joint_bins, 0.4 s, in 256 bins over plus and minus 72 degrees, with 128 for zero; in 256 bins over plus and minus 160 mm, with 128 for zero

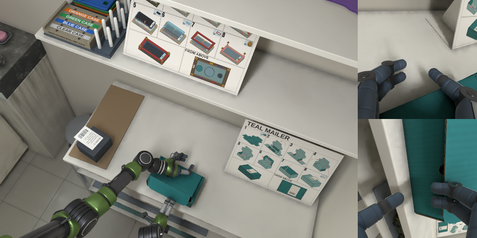R joints -28 -11 102 -14 -69 35, 526 -92 34, 91 -8 -42, 41 -4 91, 38, tips 0 -28 129, 12 27 131, -12 26 131. L joints -16 31 45 74 -60 26, 728 -94 64, 67 -47 -57, -50 -86 12, 36, tips 0 27 146, 12 -26 147, -12 -26 146. Torso joints 678. Base. Camera 183 -193 1407, 48 14 -87, 36 -93 5

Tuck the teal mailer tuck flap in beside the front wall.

134 138 129 136 108 118 84 128 128 128 128 129 128 128 128 128 128 133 122 125 124 137 76 128 129 128 128 128 128 128 128 128 128 128 128 128
